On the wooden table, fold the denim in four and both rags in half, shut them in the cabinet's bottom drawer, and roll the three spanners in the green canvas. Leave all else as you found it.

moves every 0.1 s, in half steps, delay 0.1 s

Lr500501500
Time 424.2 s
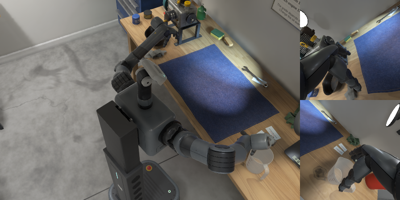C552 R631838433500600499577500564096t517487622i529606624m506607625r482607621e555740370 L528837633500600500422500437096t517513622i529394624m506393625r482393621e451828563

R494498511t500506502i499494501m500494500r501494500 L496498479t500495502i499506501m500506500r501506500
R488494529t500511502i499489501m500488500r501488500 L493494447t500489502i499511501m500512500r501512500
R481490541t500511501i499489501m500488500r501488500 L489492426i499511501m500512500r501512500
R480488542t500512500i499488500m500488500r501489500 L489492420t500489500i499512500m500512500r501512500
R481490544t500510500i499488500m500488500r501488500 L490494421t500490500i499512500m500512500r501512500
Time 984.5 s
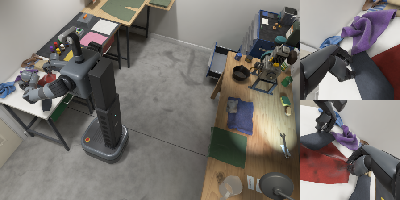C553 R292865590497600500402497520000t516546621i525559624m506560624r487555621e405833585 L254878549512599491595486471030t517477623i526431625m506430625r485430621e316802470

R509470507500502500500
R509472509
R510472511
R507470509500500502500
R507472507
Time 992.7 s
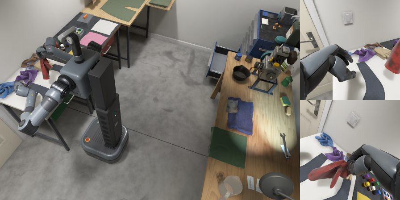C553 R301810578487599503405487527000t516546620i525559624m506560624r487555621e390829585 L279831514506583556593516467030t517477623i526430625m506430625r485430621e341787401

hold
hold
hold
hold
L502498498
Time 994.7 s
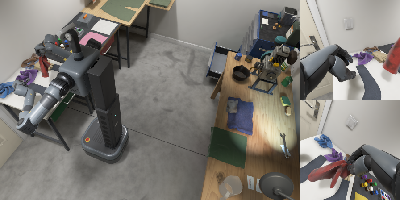C553 R301802578487599504405486527000t516546620i525559624m506560624r487555621e390823585 L280822513506581558593517466030t517477623i526430625m506430625r485430621e343778398

R500460500e502460500 L500462500e500460500
R500476500e508468501 L500476500e502474502
Re508488501 Le502492502
hold
hold
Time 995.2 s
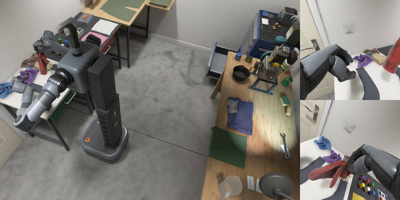C553 R301795578487599504405487527000t516546620i525559624m506560624r487555621e390814585 L281815513506581558593517466030t517477623i526430625m506430625r485430621e344770398

hold
R500498500
hold
hold
hold
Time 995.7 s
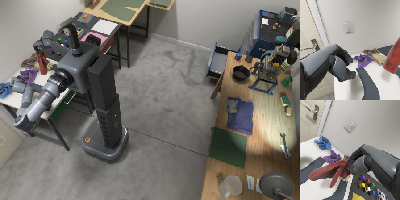C553 R301795578487599504405487527000t516546620i525559624m506560624r487555621e390814585 L280815513506581558593517466030t517477623i526430625m506430625r485430621e343770398

hold
hold
hold
hold
hold
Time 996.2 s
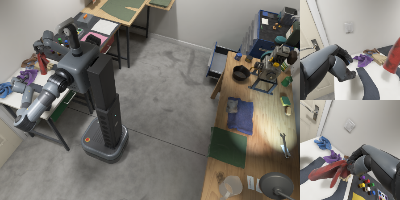C553 R301795578487599504405487527000t516546620i525559624m506560624r487555621e390814585 L280815513506581558593517466030t517477623i526430625m506430625r485430621e343770398

hold
hold
hold
hold
hold
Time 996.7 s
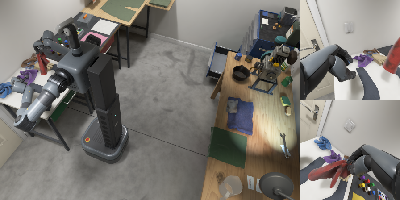C553 R301795578487599504405487527000t516546620i525559624m506560624r487555621e390814585 L280815513506581558593517466030t517477623i526430625m506430625r485430621e344770398

hold
hold
B500500498
B500500495
B500500490
B500500484
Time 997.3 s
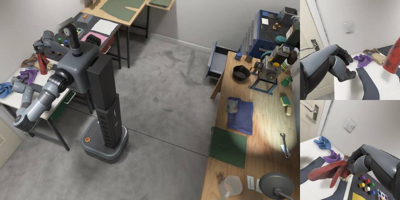C553 R301795578487599504405487528000t516546620i525559624m506560624r487555621e390814585 L280815513506581558592517466030t517477623i526430625m506430625r485430621e343770398

B500500479
L500500502 B500500475
R502500502 B500500472
B500500468
B500500464
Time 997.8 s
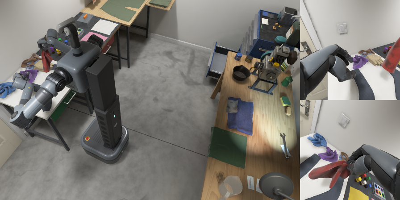C553 R308795589487599505408487536000t516546620i525559624m506560624r487555621e399814588 L282815526512581557589517458030t517477623i526430625m506430625r485430621e332770407

B500500459
R500500502 L500500502 B500500455
B500500452
B500500448
B500500444
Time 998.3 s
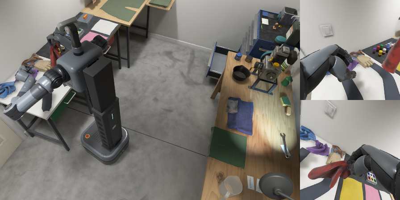C553 R324795606488599507415487551000t516546620i525559624m506560624r487555621e414814589 L287815548521581555581517443030t517477623i526430625m506430625r485430621e317770423

R502498500 L502498502 B500500441
B500500438
B500500434
R502500502 B500500431
B500500428
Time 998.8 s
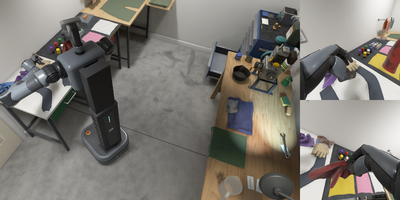C553 R347795622490599509427487567000t516546620i525559624m506560624r487555621e430814588 L299815574532581549567517428030t517477623i526430625m506430625r485430621e303770443

B500500426
B500500423
B500500421
B500500419
B500500418
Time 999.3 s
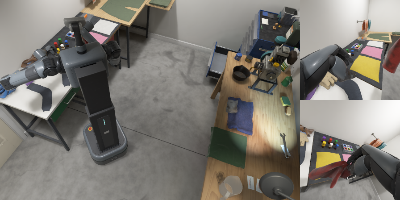C553 R387795638493599512452487587000t516546620i525559624m506560624r487555621e458814579 L327815607546581537542517411030t517477623i526430625m506430625r485430621e289770485

B500500415
B500500414
B500500413
L502500500 B500500413
B500500412
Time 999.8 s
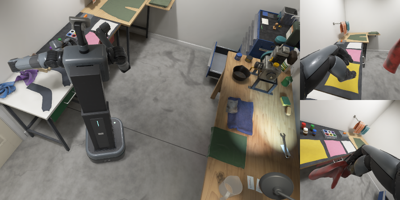C553 R426795641497599513478487597000t516546620i525559624m506560624r487555621e475814566 L359815628554581522515517403030t517477623i526430625m506430625r485430621e288770517

B500500412
B500500411
B500500411
B500500412
B500500413
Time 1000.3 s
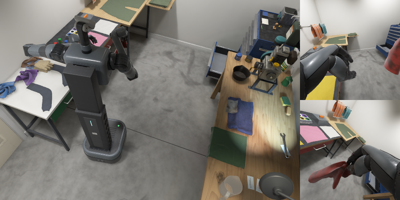C553 R470795630501599513511487598000t515546620i525559624m506560624r487555621e492814543 L403815639559581503482517403030t517477623i526430625m506430625r485430621e300770558

B500500413
B500500415
B500500417
B500500419
B500500421
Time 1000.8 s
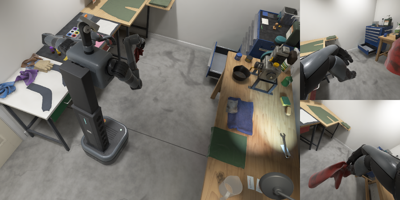C553 R508795606505599512542487590000t515546620i525559624m506560624r487555621e500814517 L447815637557581485452517414030t517477623i526430625m506430625r485430621e323770592

B500500423
B500500424
B500500427
B500500430
B500500433
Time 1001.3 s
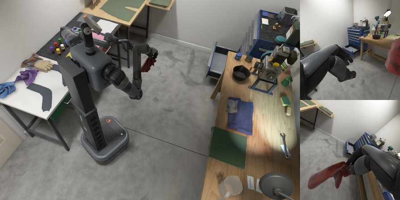C553 R533795576509599510566487574000t515546620i525559624m506560624r487555621e501814492 L483815622550581469430517431030t517477623i526430625m506430625r485430621e352770615

B500500436
L498500500 B500500439
B500500443
B500500446
B500500450
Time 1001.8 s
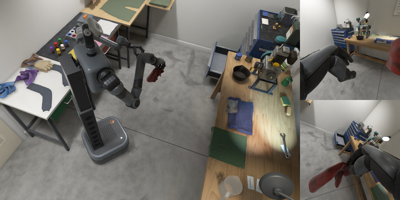C553 R547795546511599508581487557000t515546620i525559624m506560624r487555621e495814472 L509815603541581458415517450030t517477623i526430625m506430625r485430621e380770627

R498500502 B500500454
B500500458
L498498502 B500500462
B500500466
B500500471
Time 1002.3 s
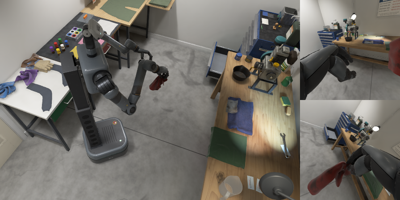C553 R552795523512599506590487542000t515546620i525559624m506560624r487555621e489814459 L525815586533581452408517465030t517477623i526430625m506430625r485430621e402770632

B500500475
B500500480
B500500484
R500498502 L498500502 B500500488
B500500492
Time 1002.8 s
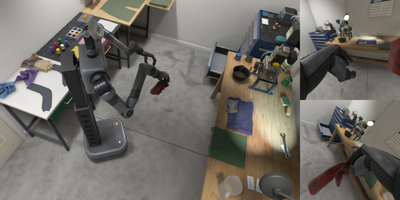C553 R553795511513599505593487534000t515546620i525559624m506560624r487555621e485814453 L532815576529581449405517473030t517477623i526430625m506430625r485430621e413770632

hold
R498500500 B503500500
B509500501
B517500501
B523500501
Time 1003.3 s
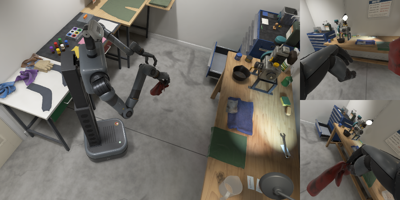C553 R554794510513599505594486532000t515546620i525559624m506560624r487555621e486814453 L533815575529581449405517475030t517477623i526430625m506430625r485430621e417770633

B529500500
B535500500
B541500500
B546500501
L502502500 B552500500
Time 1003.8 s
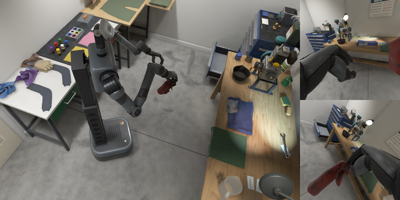C553 R571794514513599505594486532000t515546620i525559624m506560624r487555621e502814457 L550815579528581449405517474030t517477623i526430625m506430625r485430621e433770637

R504502501 B557500500
B560500500
B563500501
B566500501
B569500500
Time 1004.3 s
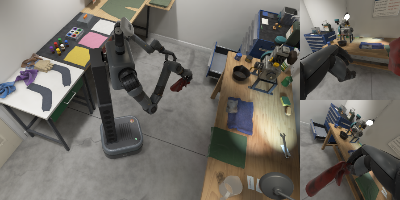C553 R601795522513599505594486533000t515546620i525559624m506560624r487555621e532814465 L580815587528581449405517474030t517477623i526430625m506430625r485430621e463770645

B571500500
B572500500
B572500501
B572500501
B572500501
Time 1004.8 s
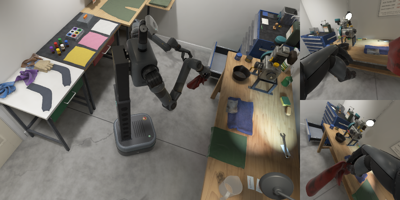C553 R643795533513599505594487533000t515546620i525559624m506560624r487555621e578814477 L622815598528581449405517474030t517477623i526430625m506430625r485430621e508770657

B571500500
B569500500
B566500500
B563500500
R496498499500500498500 B560500500
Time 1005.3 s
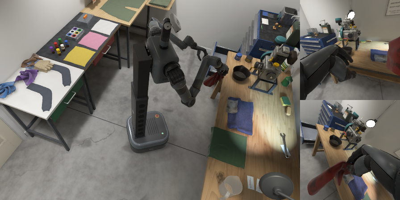C553 R676795542512599505594487533000t515546620i525559624m506560624r487555621e607814484 L655815607528581449405517474030t517477623i526430625m506430625r485430621e537770664

B555500500
B550500501
B545500501
B541500500
B535500500
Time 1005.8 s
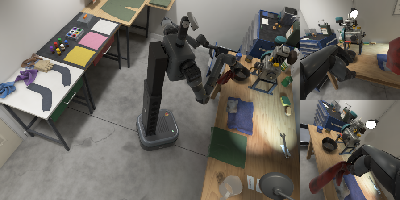C553 R707795550513599504593486533000t515546620i525559624m506560624r487555621e640814493 L686815615528581449405517474030t517477623i526430625m506430625r485430621e569770673

B528500500
B521500500
B515500500
B509500500
B503500498
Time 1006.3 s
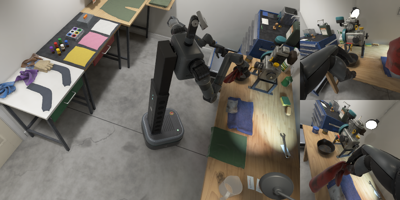C553 R719795553513599504593486533000t515546620i525559624m506560624r487555621e650814496 L698815618528581449405517474030t517477623i526430625m506430625r485430621e580770675

B500500490
B499500477
B500500462
R501500496 L503500495 B500500449
R503502493 B500500440
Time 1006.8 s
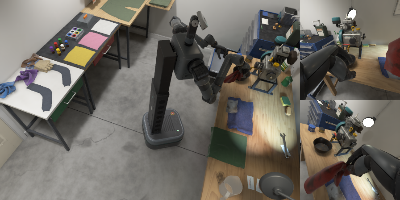C553 R718794546514599503595486527000t515546620i525559624m506560624r487555621e647814492 L701815611526581447404517480030t517477623i526430625m506430625r485430621e587770675

B500500433
L500498498 B500500428
L498498498 B500500425
B500500425
B500500427
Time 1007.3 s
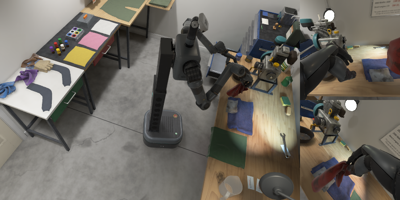C553 R714795510514599500599486503000t515546620i525559624m506560624r487555621e630814477 L714815578511581442402517505030t517477623i526430625m506430625r485430621e620770670

B500500431
B500500439
B500500449
B500500461
R500498502 L501500504 B500500474
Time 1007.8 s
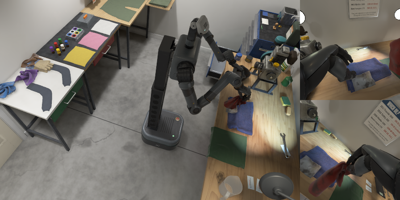C553 R701795479514599497597486478000t515546620i525559624m506560624r487555621e612814467 L718815545497581442406517528030t517477623i526430625m506430625r485430621e649770657

R501498504 B500500486
R503500504 L501500506
hold
R500498502 L498500500498500500500
hold
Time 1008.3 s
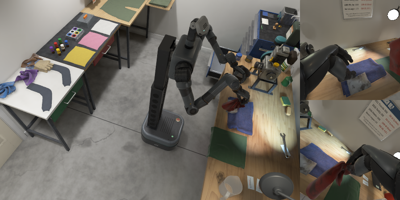C553 R698795473513599496595486473000t515546620i525559624m506560624r487555621e608814466 L718815539494581442407517533030t517477623i526430625m506430625r485430621e654770653

hold
hold
hold
hold
hold
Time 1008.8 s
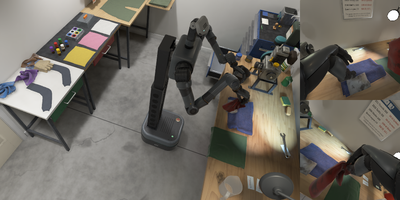C553 R698795474513599496595486474000t515546620i525559624m506560624r487555621e608814466 L717815539494581441407517533030t517477623i526430625m506430625r485430621e654770653

hold
hold
hold
hold
hold
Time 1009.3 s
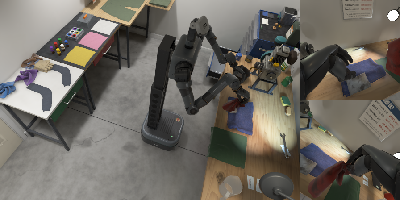C553 R698795474513599496595486474000t515546620i525559624m506560624r487555621e608814466 L717815539494581441407517533030t517477623i526430625m506430625r485430621e654770653

hold
hold
hold
hold
hold
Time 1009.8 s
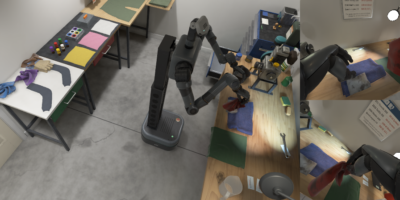C553 R698795474513599496595486473000t515546620i525559624m506560624r487555621e608814466 L717815539494581441407517533030t517477623i526430625m506430625r485430621e654770653

hold
hold
hold
hold
hold
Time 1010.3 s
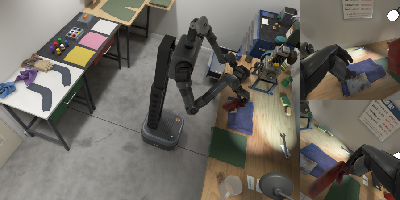C553 R698795474513599496595486473000t515546620i525559624m506560624r487555621e608814466 L717815539494581441407517533030t517477623i526430625m506430625r485430621e654770653

hold
hold
hold
hold
hold
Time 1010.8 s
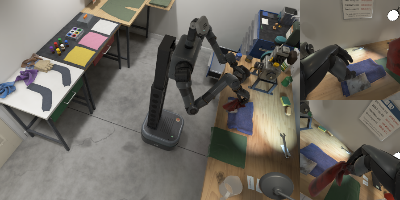C553 R698795474513599496595486473000t515546620i525559624m506560624r487555621e608814466 L717815539494581441407517533030t517477623i526430625m506430625r485430621e654770653

hold
hold
hold
hold
hold
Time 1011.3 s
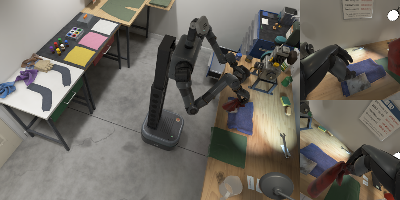C553 R698795474513599496595486473000t515546620i525559624m506560624r487555621e608814466 L717815539494581441407517533030t517477623i526430625m506430625r485430621e654770653

hold
hold
hold
hold
R500500500500498500500 Lt500501501i500499500m500499500r500499500
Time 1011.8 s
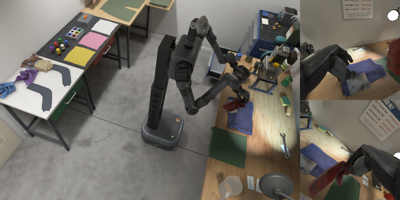C553 R698795474513599496595486473000t515546620i525559624m506560624r487555621e608814466 L717815539494581441407517533030t517477623i526430625m506430625r485430621e654770653

R506498501500490500500 L501504496494500503500t500505501i500495500m500495500r500495500
R510498501500482500500 L503506492491502505500t500505500
R514498500500480500500 L505508491489502508500
R514496500500478500500 L505508491489502508500
R514496502502478500500 L505508489489502508500
